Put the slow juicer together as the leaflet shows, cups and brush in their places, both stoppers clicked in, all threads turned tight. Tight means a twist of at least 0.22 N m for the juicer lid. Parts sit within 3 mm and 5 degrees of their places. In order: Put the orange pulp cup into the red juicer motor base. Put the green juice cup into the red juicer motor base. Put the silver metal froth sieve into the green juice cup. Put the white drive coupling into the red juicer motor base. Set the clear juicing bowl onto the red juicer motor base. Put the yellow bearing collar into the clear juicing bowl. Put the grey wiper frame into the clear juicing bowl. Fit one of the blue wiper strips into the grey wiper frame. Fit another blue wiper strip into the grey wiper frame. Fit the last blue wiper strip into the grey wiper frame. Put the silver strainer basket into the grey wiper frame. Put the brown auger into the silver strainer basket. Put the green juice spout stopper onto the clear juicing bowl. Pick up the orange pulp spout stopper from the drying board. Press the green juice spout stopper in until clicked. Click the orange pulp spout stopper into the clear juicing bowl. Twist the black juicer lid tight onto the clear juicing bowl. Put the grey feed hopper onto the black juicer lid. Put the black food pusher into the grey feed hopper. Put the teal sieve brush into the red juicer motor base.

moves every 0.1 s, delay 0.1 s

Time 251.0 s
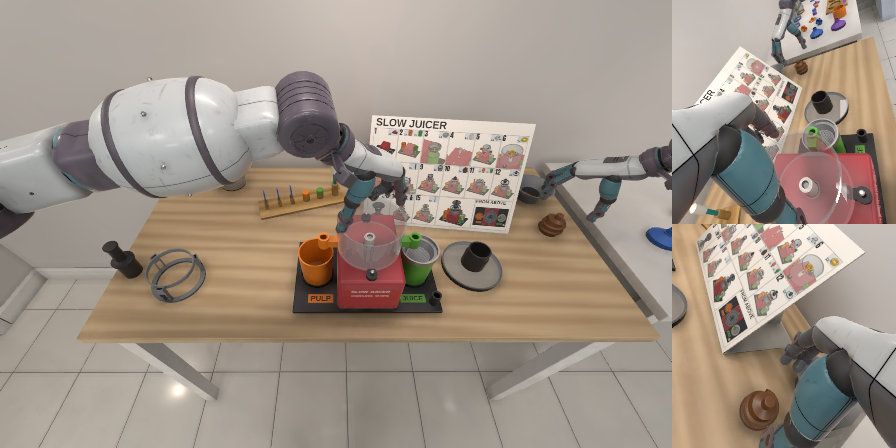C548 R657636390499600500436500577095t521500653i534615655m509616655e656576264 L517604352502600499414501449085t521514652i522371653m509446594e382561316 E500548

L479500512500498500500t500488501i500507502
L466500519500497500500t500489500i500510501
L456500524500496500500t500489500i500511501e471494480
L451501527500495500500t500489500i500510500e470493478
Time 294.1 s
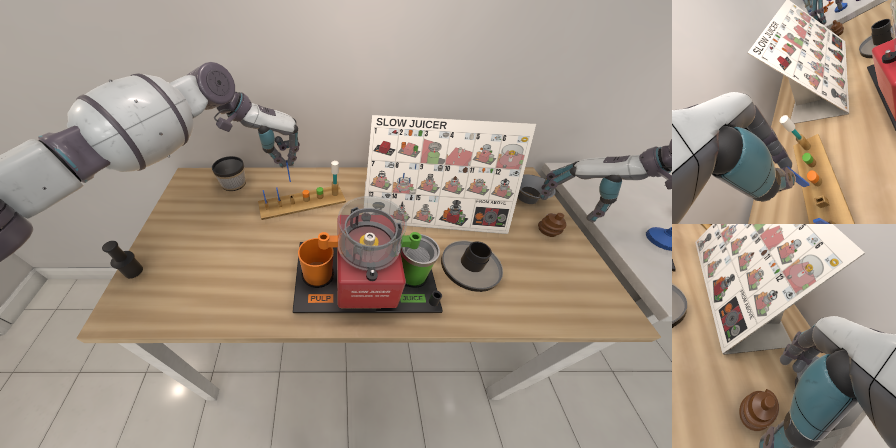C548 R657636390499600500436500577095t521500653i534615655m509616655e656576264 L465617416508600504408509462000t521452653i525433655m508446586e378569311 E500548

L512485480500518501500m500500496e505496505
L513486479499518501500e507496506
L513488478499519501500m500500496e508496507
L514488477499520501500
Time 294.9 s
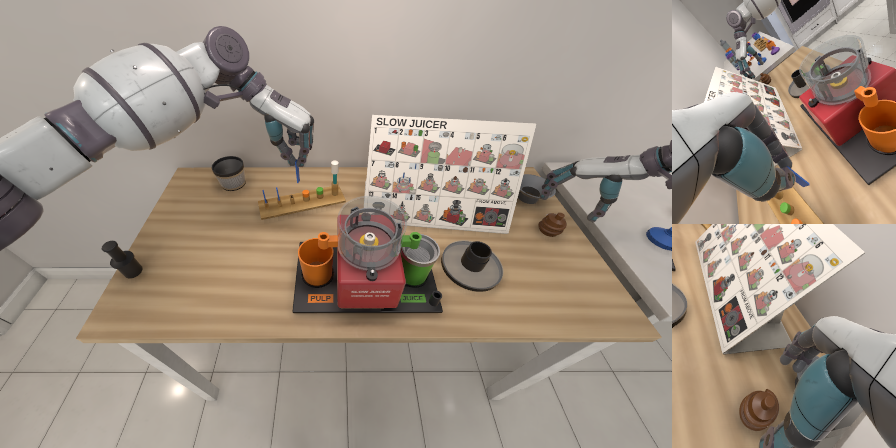C548 R657636390499600500436500577095t521500653i534615655m509616655e657576264 L475605397506600502401505515000t521452653i525433655m508445579e382565315 E500548

L514487478498519501500e513493509
L513487478499520501500e512492509
L514487478499520501500e513493509
L514489477499519501500e514495509
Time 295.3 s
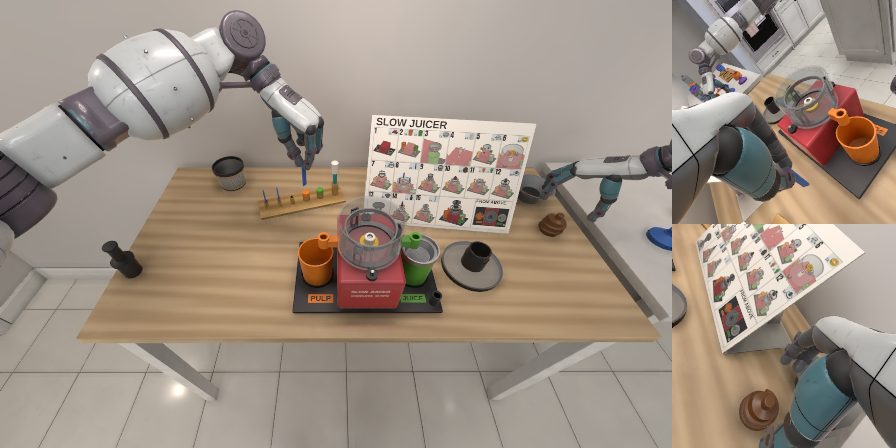C548 R657636390499600500436500577095t521500653i534615655m509616655e657576264 L481599388505600500409504542000t521452653i525433655m508445579e387562318 E500548

L514488478499519501500e515494509
L514488478499520501500
L514488478498520501500
L514487478498519501500
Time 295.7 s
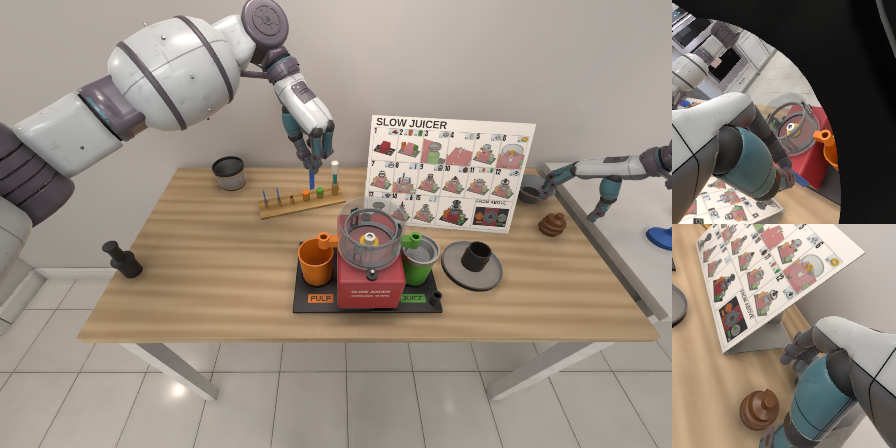C548 R657636390499600500436500577095t521500653i534615655m509616655e657576264 L487594378503600498425504566000t521452653i525433655m508445579e392560322 E500548

L514487477498519501500
L514488477499519501500e517493509
L514488478499519501500e516487509
L514488478498520501500e515477509
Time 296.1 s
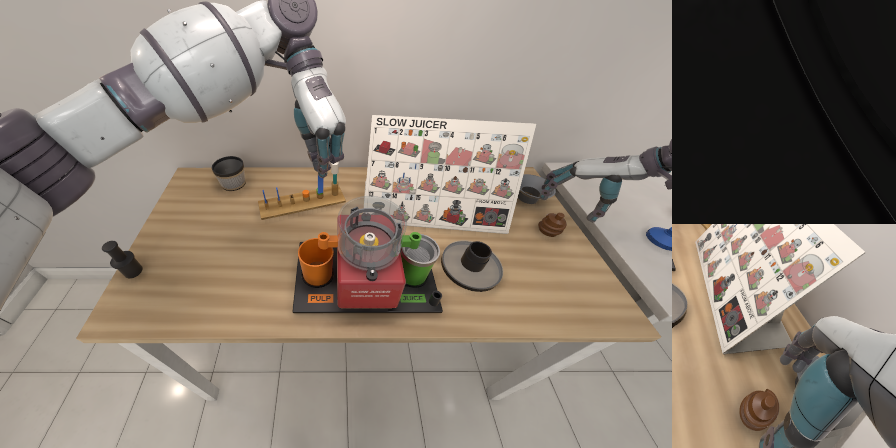C548 R657636390499600500436500577095t521500653i534615655m509616655e657576264 L492589368501600497446504584000t521452653i525433655m508445579e399558326 E500548

L514489478498520500500e514470509
L514490478498519500500e513473507
L513493477498519500500e514475507
L513495478498519500500e515478506
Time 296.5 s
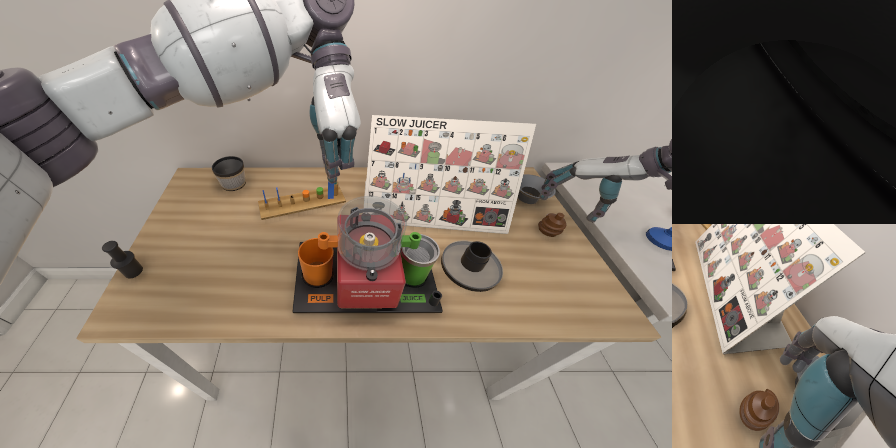C548 R657636390499600500436500577095t521500653i534615655m509616655e656576264 L498584358500600494473505596000t521452653i525433655m508445579e404547329 E500548

L513496478498518500500e517476506
L514497478498519500500e518471505
L513499478498519500500e517473504
L513500478499519500500e519477504
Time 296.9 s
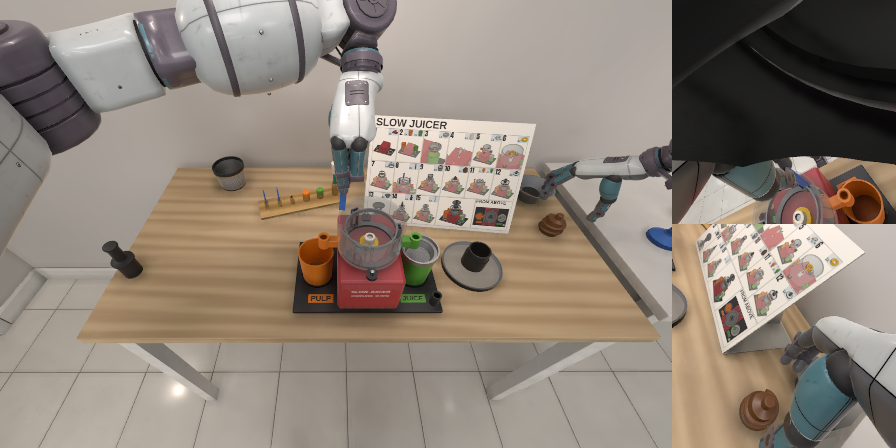C548 R657636390499600500436500577095t521500653i534615655m509616655e657576264 L504583349498600493501508600000t521452653i525433655m508445579e411536331 E500548

L513500479499518500500e518480503
L512501481498516499500e517487503
L509510485498512500500e513491502
L505519491499508500500e512492502
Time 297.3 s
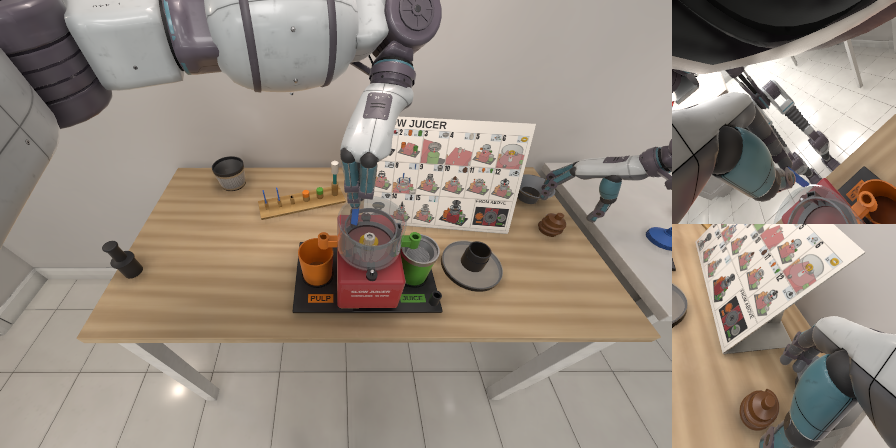C548 R657636390499600500436500577095t521500653i534615655m509616655e656576264 L509583340497600491526509596000t521452653i525433655m508445579e419528333 E500548

L502523496e505499501
L501522499e502507501
L500514500t502492498m500499499
L500504500500500500500
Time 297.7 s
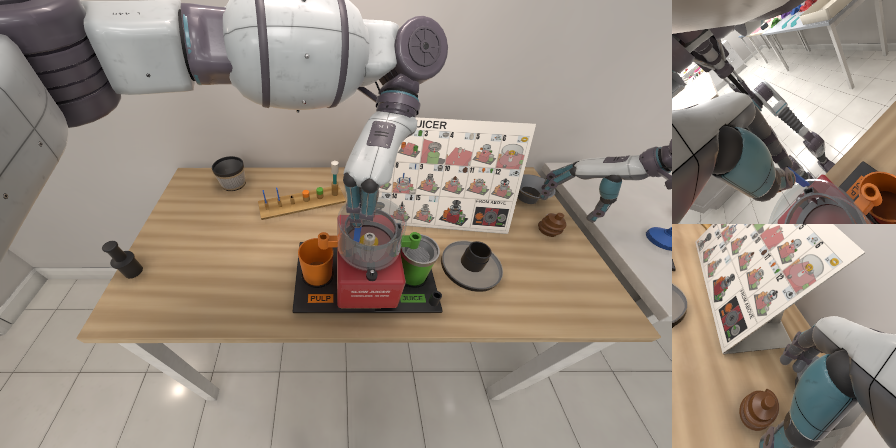C548 R657636390499600500436500577095t521500653i534615655m509616655e657577264 L510593338497600491531510595000t521452653i525433655m508445579e422528334 E500548

hold
L500500500
hold
L500502500501500498500
L501504499501500497500
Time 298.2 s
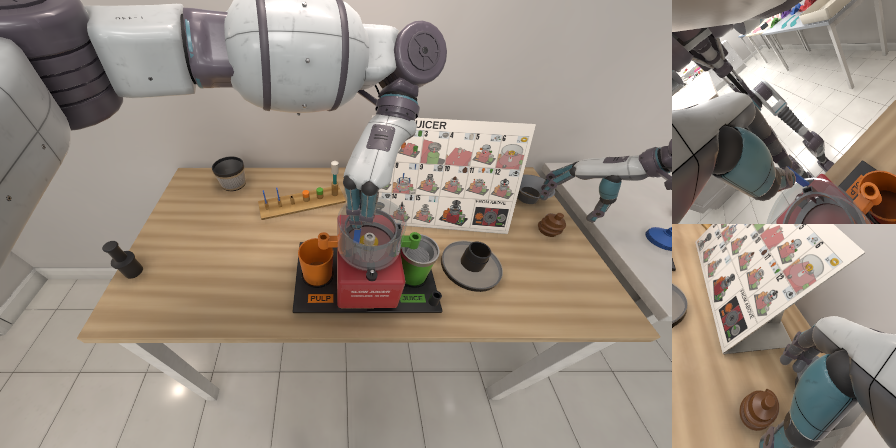C548 R657636390499600500436500577095t521500653i534615655m509616655e656577264 L510593338497600491531510595000t522452653i525433655m508444579e422529334 E500548

L501507498501500498500
L501510499501500498500
L501512500
L501512500e501504501
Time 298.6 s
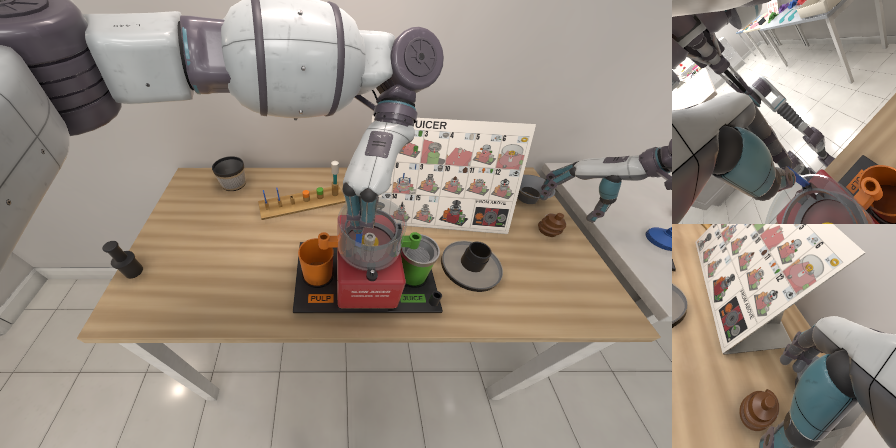C548 R657636390499600500436500577095t521500653i534615655m509616655e656577264 L511596338500600492531507595000t522452653i525433655m508444579e421531334 E500548

L500512500e502503501
L500512500
L500512500
L500512499
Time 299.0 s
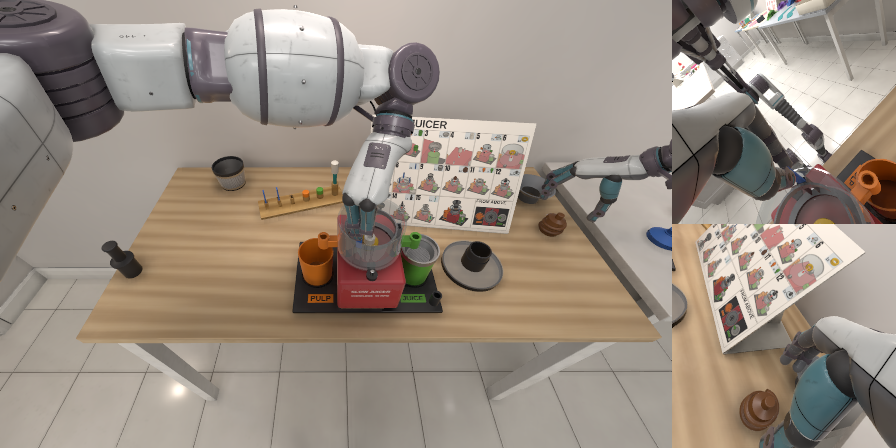C548 R657636390499600500436500577095t521500653i534615655m509616655e656576264 L511601338500600493531507595000t522452653i525433655m508444579e421533334 E500548

L500507500
hold
hold
hold
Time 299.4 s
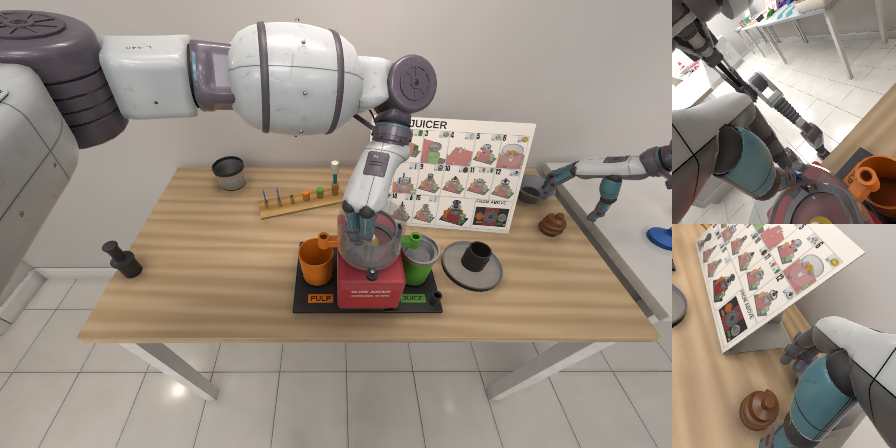C548 R657636390499600500436500577095t521500653i534615655m509616655e657576264 L511604338500600493531507595000t522452653i525433655m508444579e421535334 E500548

Lt501496499i501504499
Lt500499500i500499500
Lt500501500
hold
Lt500501500i500499500
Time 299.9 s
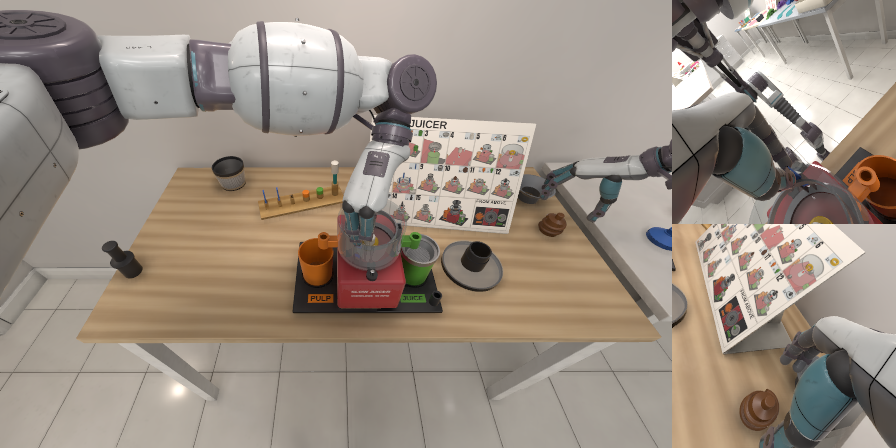C548 R657636390499600500436500577095t521500653i534615655m509616655e657576264 L511604338500600493531507595000t521453653i525431655m508444579e421535334 E500548

Lt500501500
Lt500505500i499494500m500500501
Lt501507500i499492500m500499504
Lt500505500i498491500m500502508
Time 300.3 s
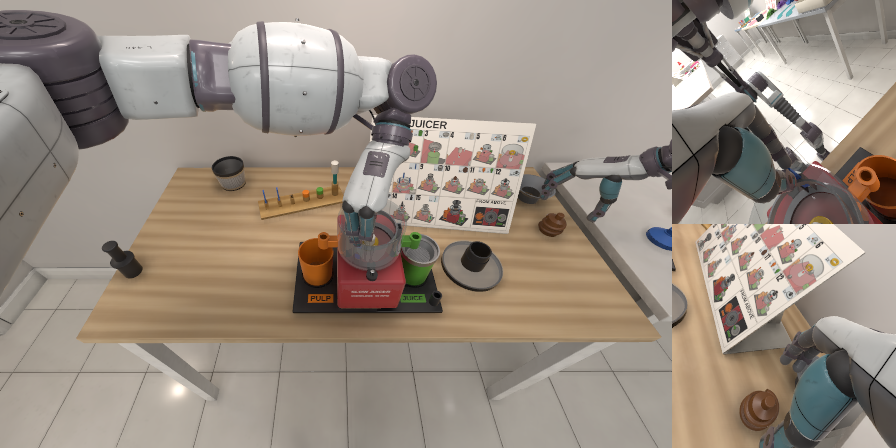C548 R657636390499600500436500577095t521500653i534615655m509616655e657576264 L511604338500600493531507595000t521456653i524429655m508444579e421535334 E500548

Lt500502500i499497500m500502510
L500494500
L500485500t500499500i500502500m500499504e499489499
L499481502500499500500m500500503
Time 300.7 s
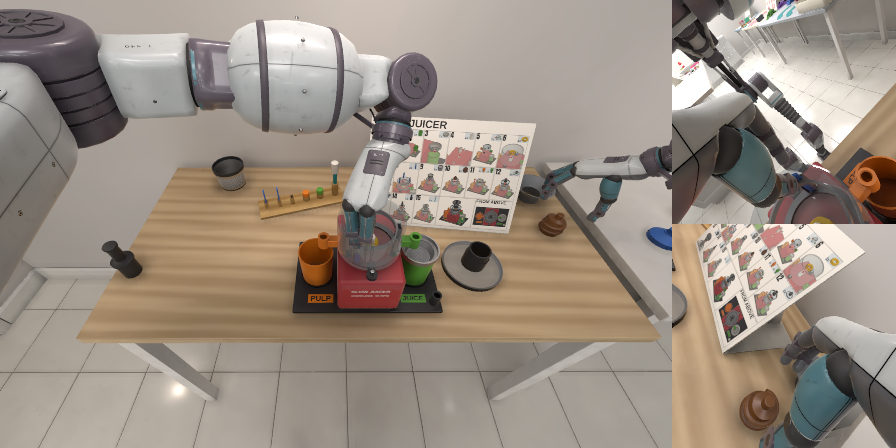C548 R657636390499600500436500577095t521500653i534615655m509616655e657576263 L511603338500600492531507595005t521460653i524423655m508446589e421535334 E500548

L496484504500496500500
L492492509500491501500m500500502
L488496516500487501500
L486500520500484500500m500500501e481499495
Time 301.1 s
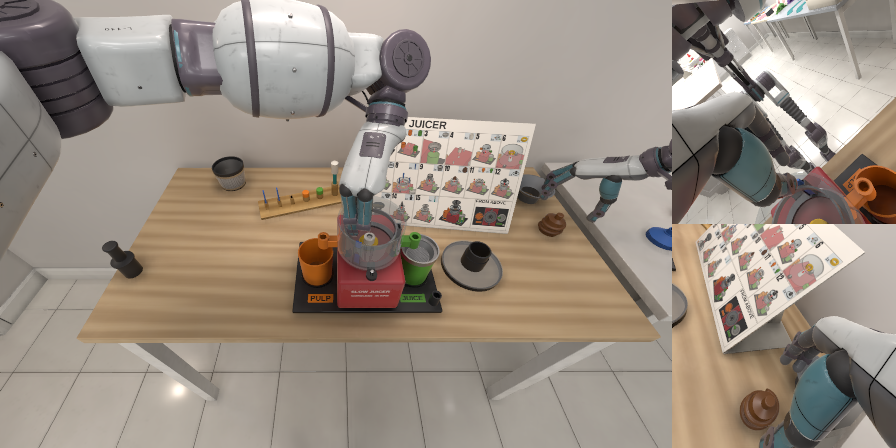C548 R657636390499600500436500577095t521500653i534615655m509616655e656576264 L508597341500600493523507597004t521459653i524424655m509446592e418531333 E500548

L485501521501482500500e479499494
L485501520501481500500e477501493
L484503520501481500500e478502493
L484506521501481500500e479503493
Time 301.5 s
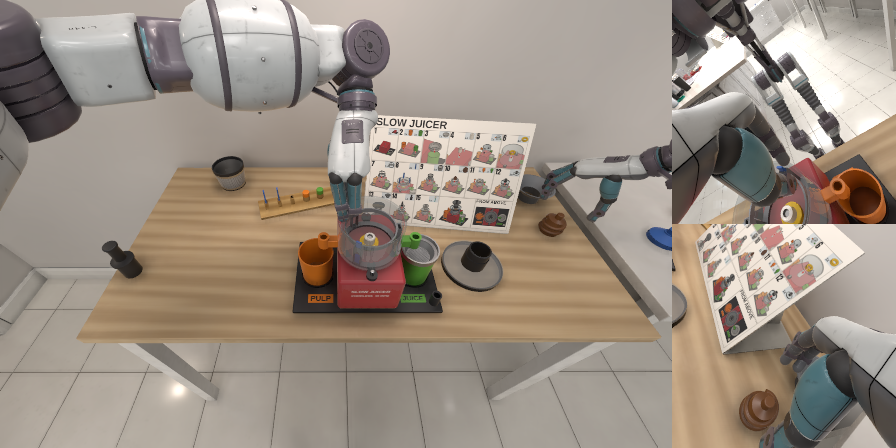C548 R657636390499600500436500577095t521500653i534615655m509616655e657576264 L502597349502600494496506600004t521459653i524425655m509446593e410531331 E500548

L484507522501481500500e480504493
L484509521500482500500e481505493
L484510520500482500500
L485511521501481500500
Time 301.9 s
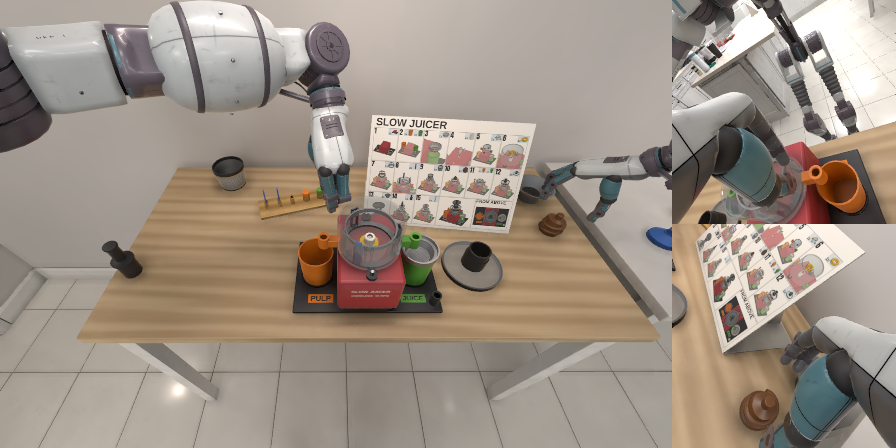C548 R657636390499600500436500577095t521500653i534615655m509616655e657576264 L495601359502600495468506595004t521459653i524425655m509446593e402532328 E500548

L485512521501481500500
L484512521501482500500e483504492
L484512521501482499500e483503492
L485511521501481499500
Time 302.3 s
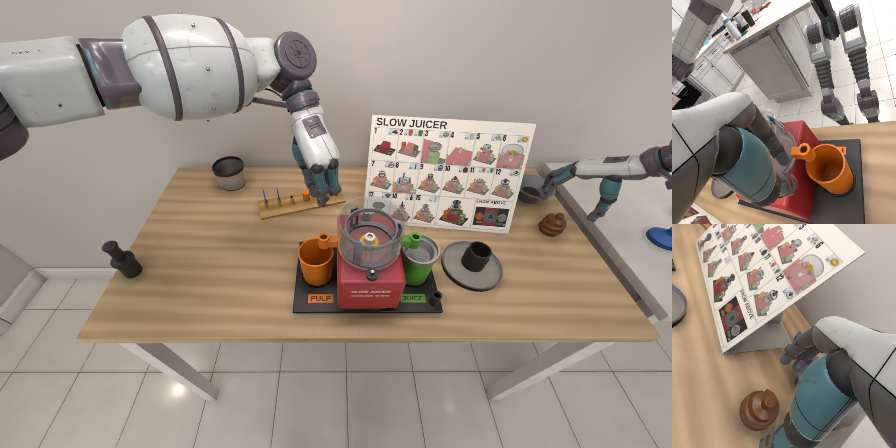C548 R657636390499600500436500577095t521500653i534615655m509616655e657576264 L489606368503600496443505582004t521459653i524425655m509446593e394536325 E500548

L484513520501481500500
L484512521501482500500
L484513520500482499500e486504492
L484512521500481499500
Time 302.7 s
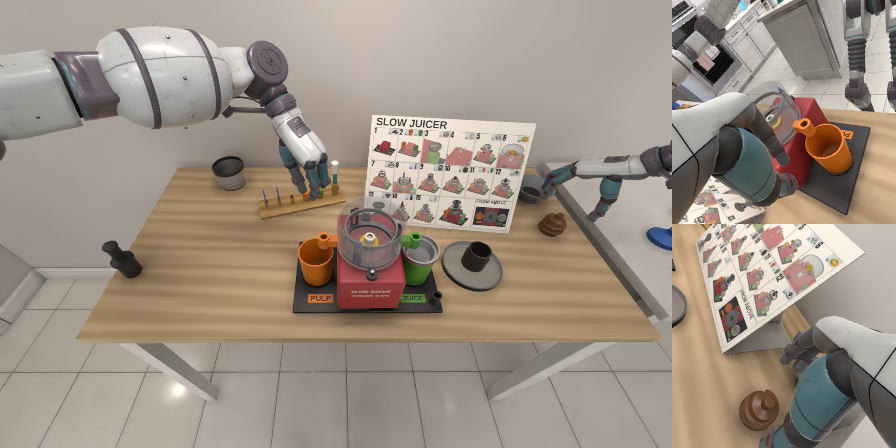C548 R657636390499600500436500577095t521500653i534615655m509616655e657576264 L482611377504600497423505563004t521459653i524425655m509446593e388538321 E500548

L485511521501481499500
L485513520501482499500
L484512521501482499500
L484512521501481499500e488503493
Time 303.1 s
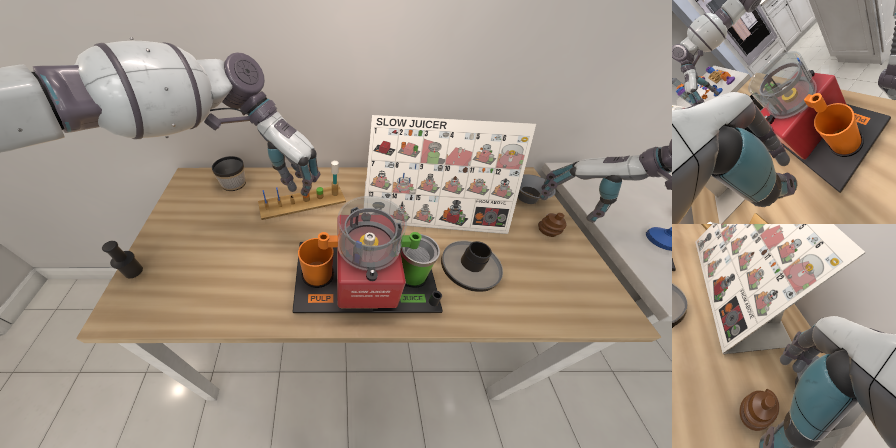C548 R657636390499600500436500577095t521500653i534615655m509616655e657576264 L475617386506600499408506540004t521459653i524425655m509446593e382541318 E500548

L484512521501481499500
L485512520500481499500
L485512520500481499500
L484512521501481499500e492502495
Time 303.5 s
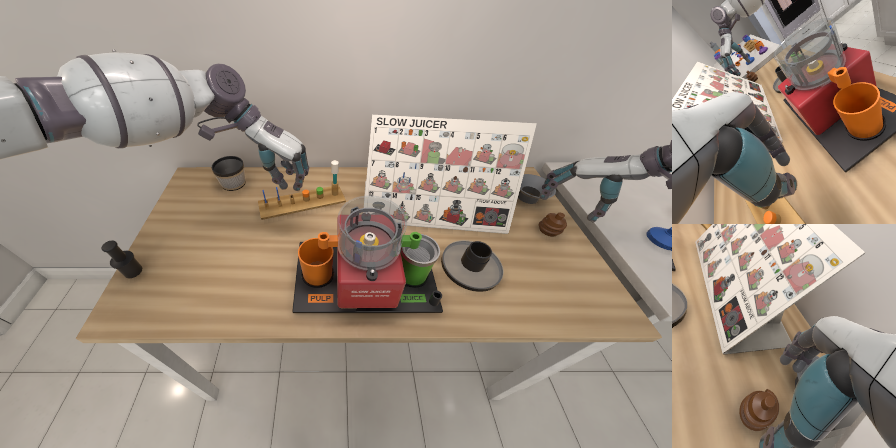C548 R657635390499600500436500577095t521500653i534615655m509616655e657576263 L469621395507600500401507512004t521459653i524425655m509446593e377543315 E500548

L485512521501482499500
L485512521500482499500
L484513520500481499500
L484512520500481499500
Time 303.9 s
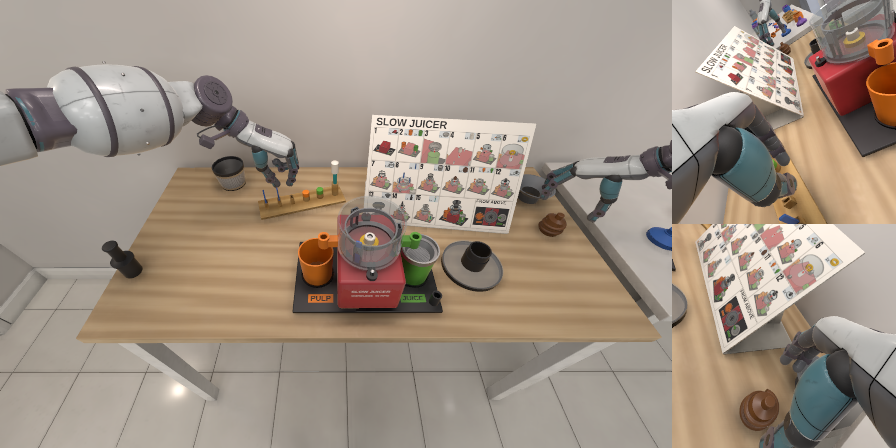C548 R657636390499600500436500577095t521500653i534615655m509616655e657576264 L462627404508600501402508485004t521459653i524425655m509446593e375544313 E500548

L485511520501482499500e496498497
L488510518501485499500
L491507513501488500500
L495506507500493500500
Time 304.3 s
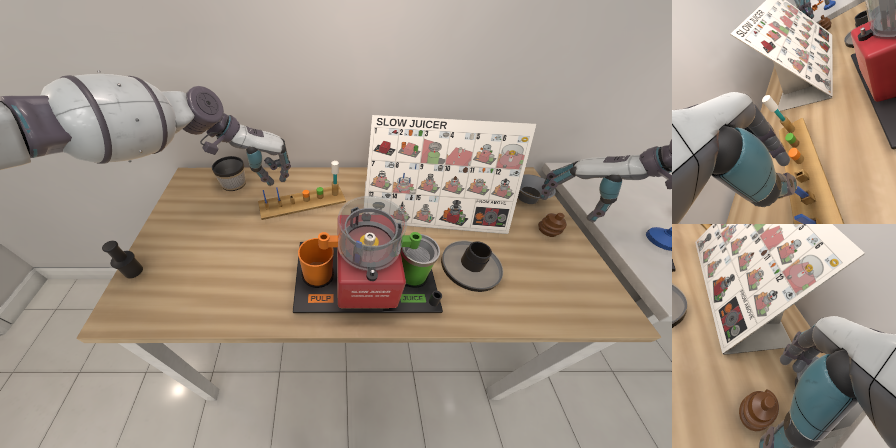C548 R657636390499600500436500577095t521500653i534615655m509616655e657576264 L456631413509600503409510461004t521459653i524425655m509446593e373545312 E500548

L498502503
hold
hold
L500506501501499500500t500501500i500499500
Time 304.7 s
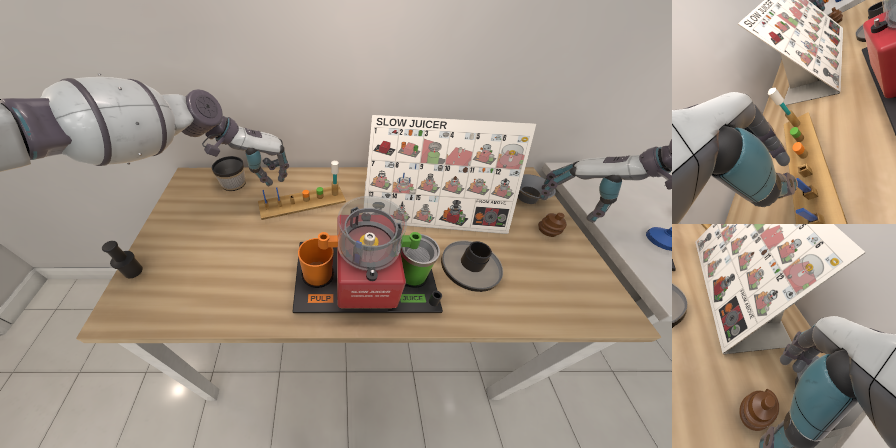C548 R657636390499600500436500577095t521500653i534615655m509616655e657576264 L455632414509600503410510457004t521459653i524425655m509446593e373545312 E500548

L499513503
L499517503
L499516502
L500516500e504506503
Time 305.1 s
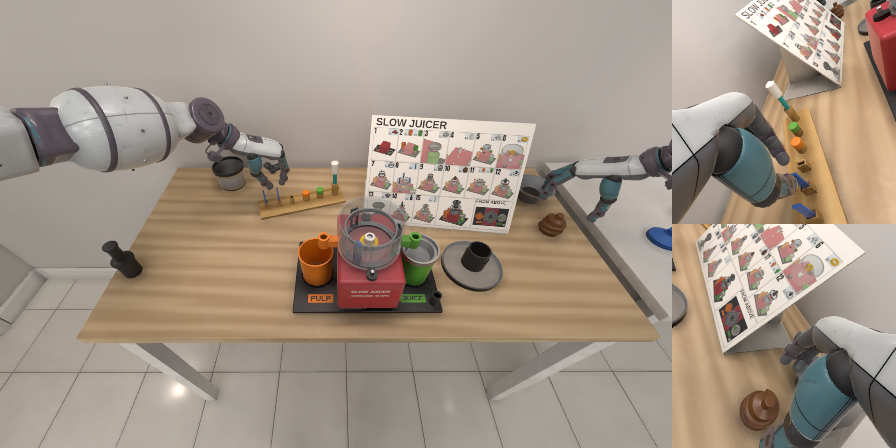C548 R657636390499600500436500577095t521500653i534615655m509616655e657576264 L454638415509599504411510456005t521460653i524424655m509446593e374548312 E500548

L500512500
L500506500
hold
L500501500
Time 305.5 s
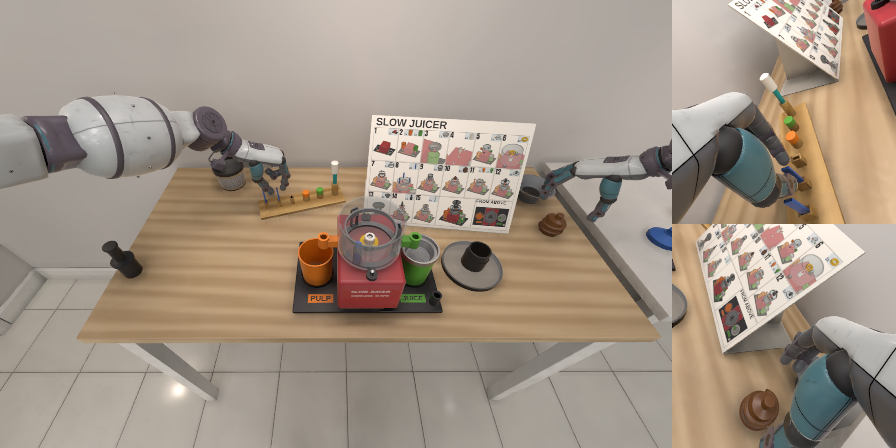C548 R657636390499600500436500577095t521500653i534615655m509616655e656576264 L454642415509599504411510456005t521460653i524424655m509446593e375550313 E500548

hold
hold
hold
Lt500496500i500503500
Lt500494500i500505500
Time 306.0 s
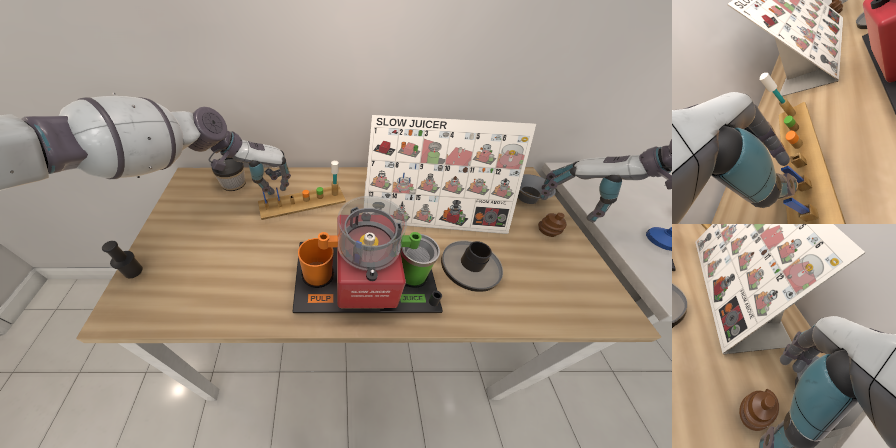C548 R657636390499600500436500577095t521500653i534615655m509616655e657576264 L454642415509599504411510456005t521460653i524424655m509446593e375551313 E500548

hold
Lt500495500i501505500
Lt500495500i501505500
Lt500495500i501505500
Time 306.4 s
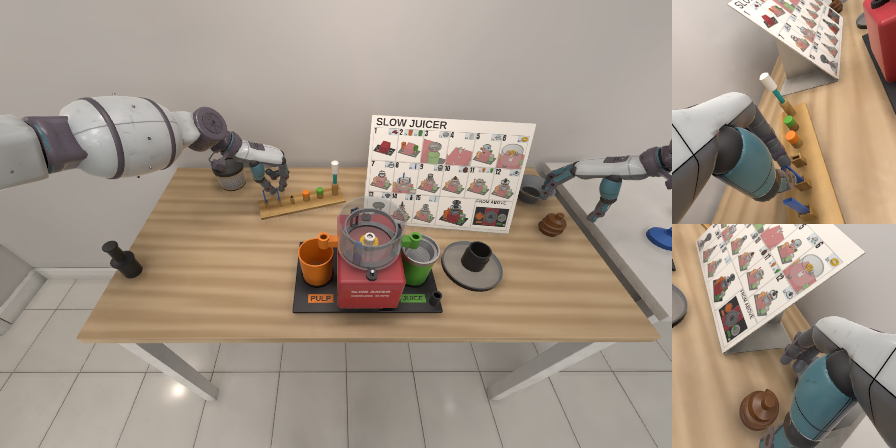C548 R657636390499600500436500577095t521500653i534615655m509616655e657576264 L454642415509599504411510456000t521453653i524430655m509446593e375551313 E500548

Lt500499500
Lt500496498i500504498m500500499
Lt501493497i501507497m500501496
Lt501491497i501507497
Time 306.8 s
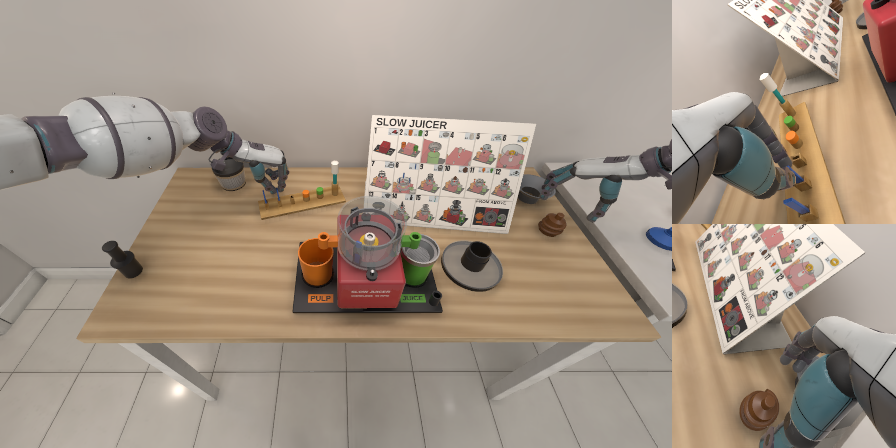C548 R657636390499600500436500577095t521500653i534615655m509616655e657576264 L454642415509599504411510456000t521452653i525432655m509446592e375550313 E500548

L500494500i501508497m500500496
L500484500m500500496
L500473500m500500496
L500465500m500500496e496480499
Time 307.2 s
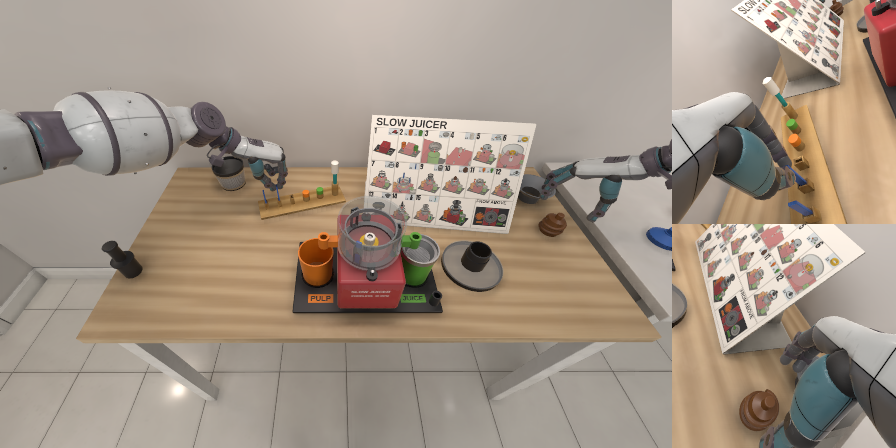C548 R657636390499600500436500577095t521500653i534615655m509616655e657576263 L454638415509599504411510456000t521452653i525432655m509446587e374549312 E500548

L501459499500499501500e495473497
L503455498500497501500i501507498m500500496e495469497
L507460494499493500500e493467493
L512472488499489500500m500500497e495465494
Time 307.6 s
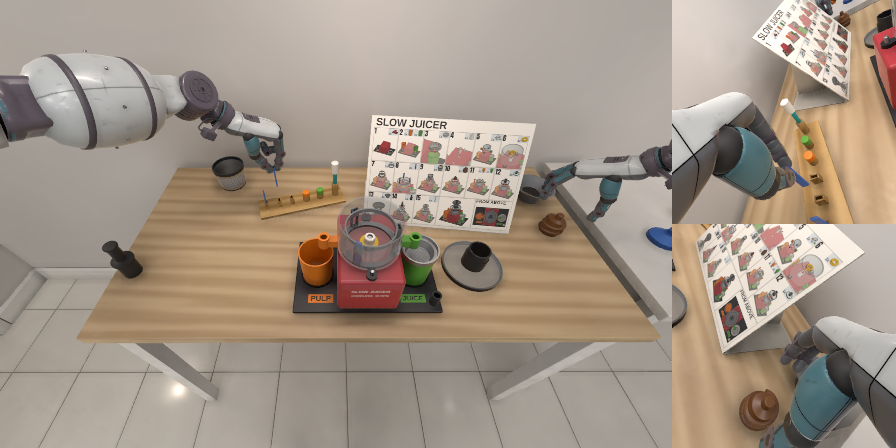C548 R657636390499600500436500577095t521500653i534615655m509616655e657576264 L455620414508600505412510453000t521451653i525432655m509446582e372538311 E500548

L516481485499485501500m500499498
L519486483499483501500
L519486483499482501500m500498498
L518488484499483501500e526434500
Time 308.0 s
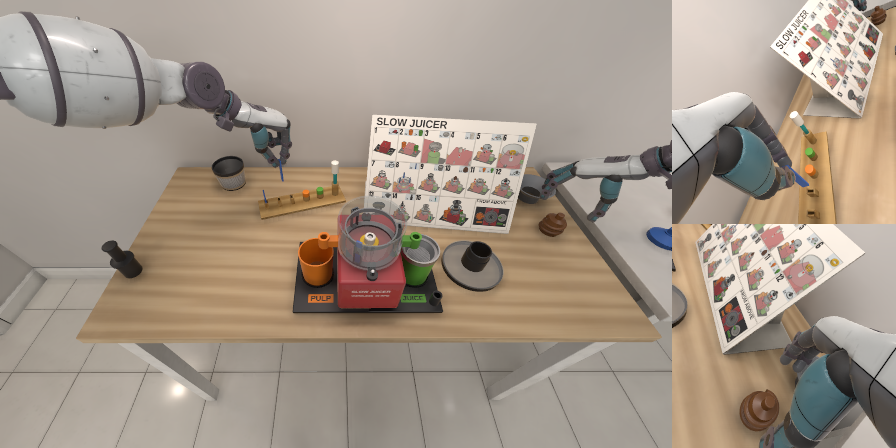C548 R657635390499600500436500577095t521500653i534615655m509616655e657576263 L462612408507600505425508435000t521451653i525432655m509445580e372520308 E500548

L516489485499485501500e539429502
L513490487499487501500e543437502
L510492489499489501500e531459500
L510494490499490501500e513481498
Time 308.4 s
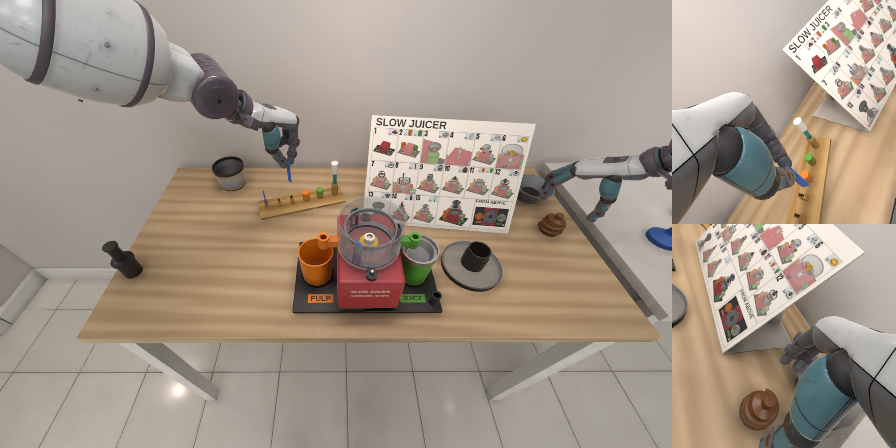C548 R657636390499600500436500577095t521500653i534615655m509616655e656576264 L469608402505600505440507420000t521451653i525432655m509444578e385493309 E500548

L511493489500488501500e497498497
L515490486500485501500e484513497
L519487484500482500500e480523499
L520485483501481500500e484526502
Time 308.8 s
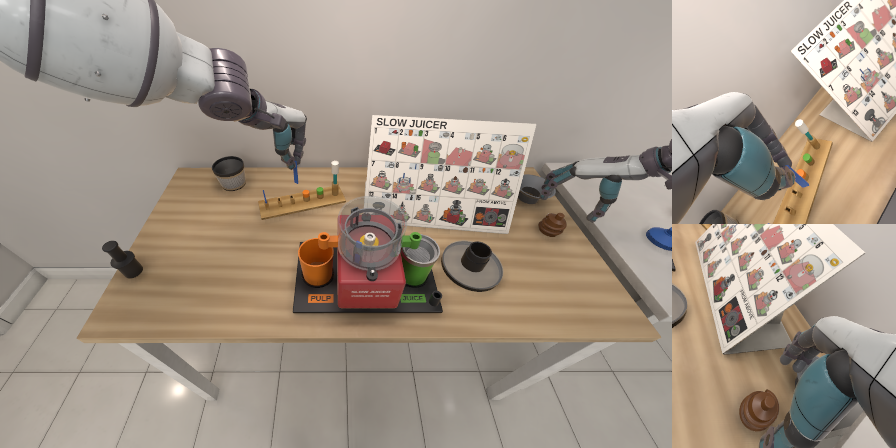C548 R657636390499600500436500577095t521500653i534615655m509616655e657576264 L474604396503600505457505410000t521451653i525432655m509444578e386491308 E500548

L520486483501481501500e492525506
L520487482500481501500e504511508
L520488482500482501500
L521486482500482501500
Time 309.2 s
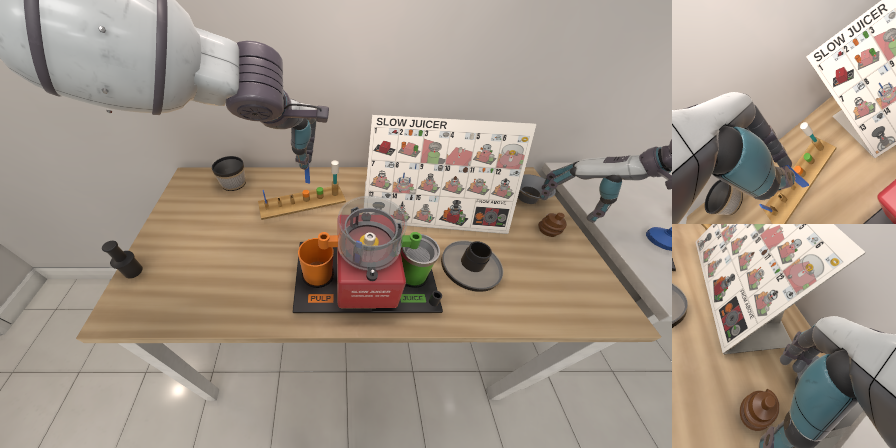C548 R657636390500600500436500577095t521500653i534615655m509616655e657576264 L483598388502600506484506401000t521451653i525432655m509444578e382500309 E500548

L521487481500482501500
L521488481500482501500
L520488482500481501500e535483511
L520488482500481502500e538483511
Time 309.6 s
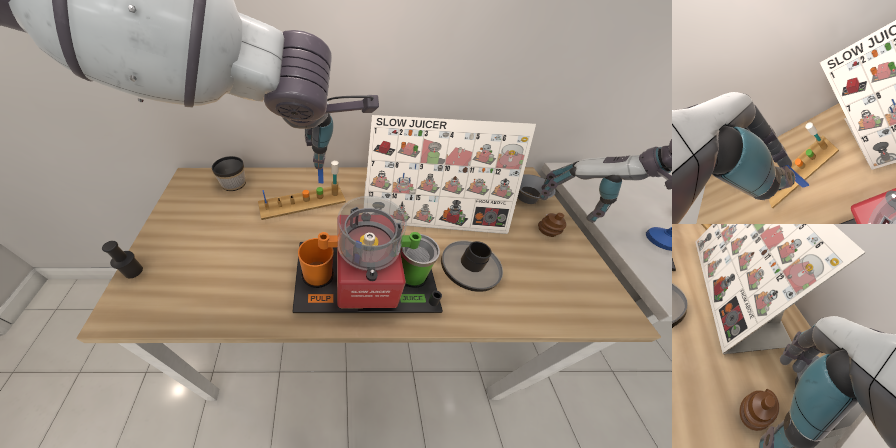C548 R657636390499600500436500577095t521500653i534615655m509616655e657576264 L491592381500600507511507401000t521451653i525432655m509444578e392495314 E500548

L520487481500482502500e537483509
L520488481500482501500e537485508
L520487482500481501500e540486508
L520489481500481502500e541488508
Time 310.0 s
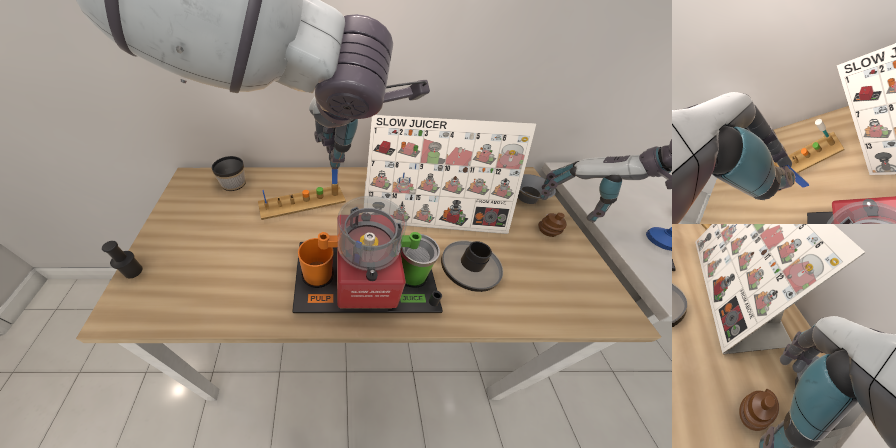C548 R657636390499600500436500577095t521500653i534615655m509616655e656576264 L499586373498600508538508408000t521451653i525432655m509444578e406488317 E500548

L520491482500482502500e540490507
L519496483500483501500e537495507
L516503486500486501500e532499507
L511514490499490501500e526506508
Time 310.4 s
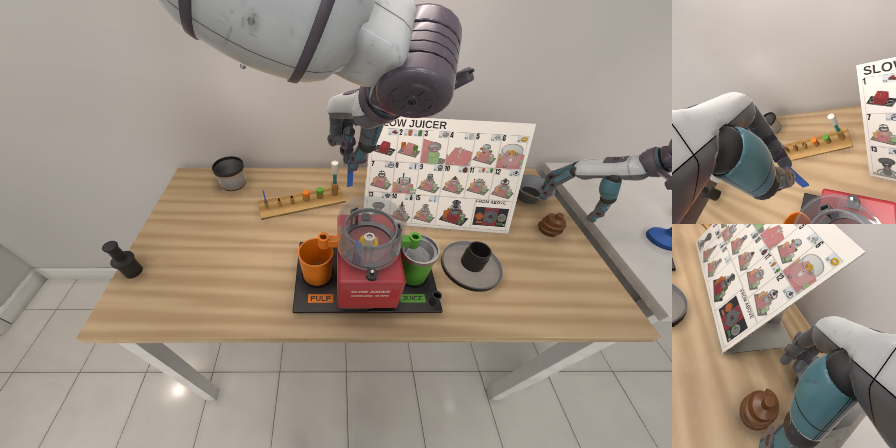C548 R657636390499600500436500577095t521500653i534615655m509616655e656576264 L507583366495600508560510421000t521451653i525432655m509444578e422485320 E500548

L506522494499494501500e518511509
L502525498e511512508
L500519500
L500510499
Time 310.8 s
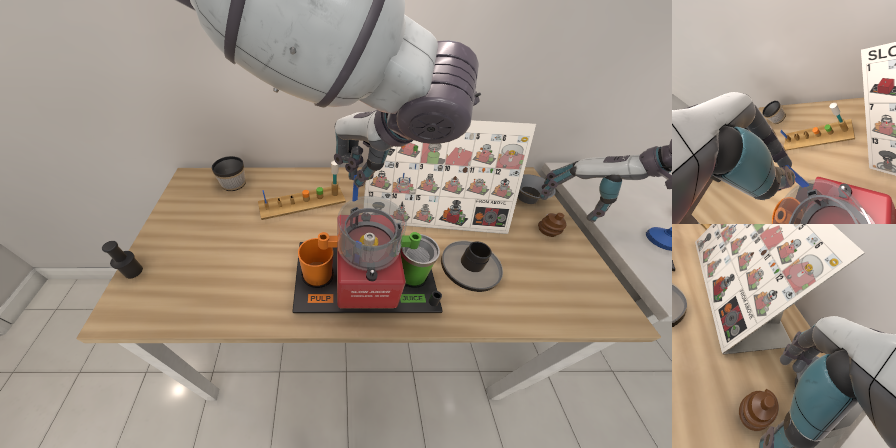C548 R657636390499600500436500577095t521500653i534615655m509616655e656576264 L509592364493600507566510425000t521451653i525432655m509444578e430488324 E500548

hold
hold
hold
L500504499501500499500
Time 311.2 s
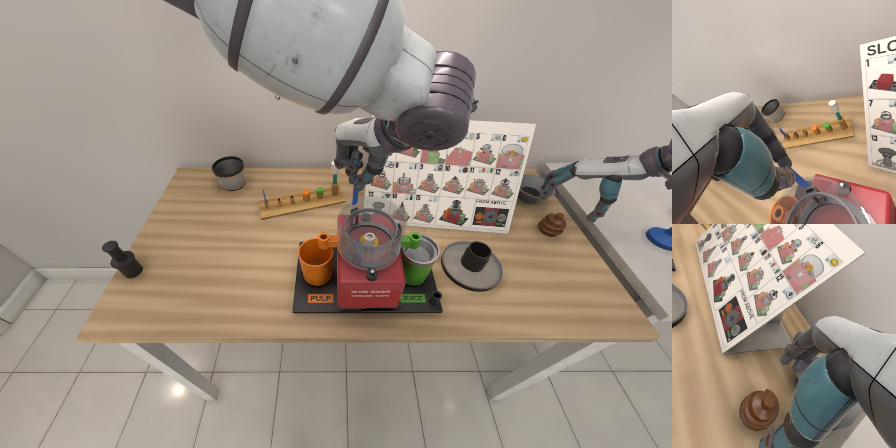C548 R657636390499600500436500577095t521500653i534615655m509616655e657576264 L509593363493600507566510425000t521451653i525432655m509444578e431490324 E500548

L500508498
L500511497500500499500
L500511499
L500512500
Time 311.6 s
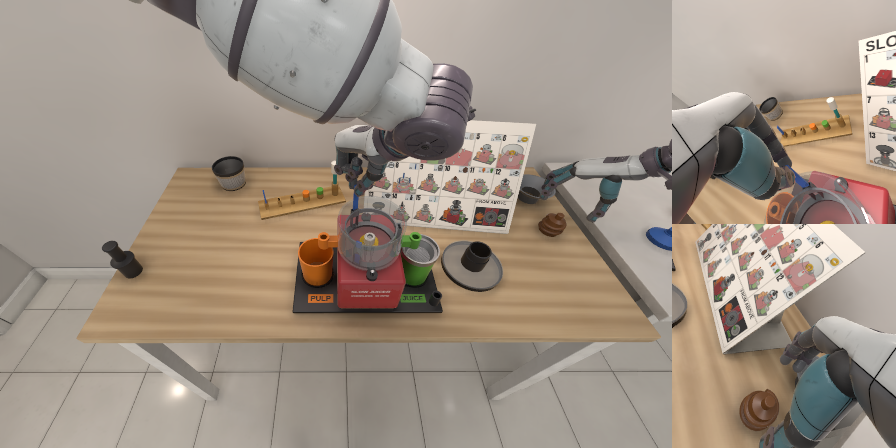C548 R657636390499600500436500577095t521500653i534615655m509616655e657576264 L510596362495600508566509425000t521451653i525432655m509444578e431491325 E500548

L500512500e498515506
L500511500e497519507
L500511500e496520507
L500511500
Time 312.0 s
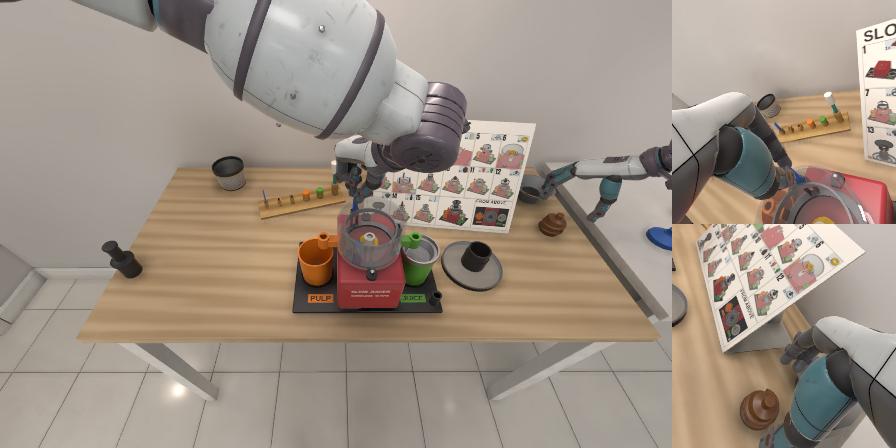C548 R657636390499600500436500577095t521500653i534615655m509616655e657576264 L509601362494600508566509425000t521451653i525432655m509444578e430497327 E500548

L500511500
L500506500
hold
hold
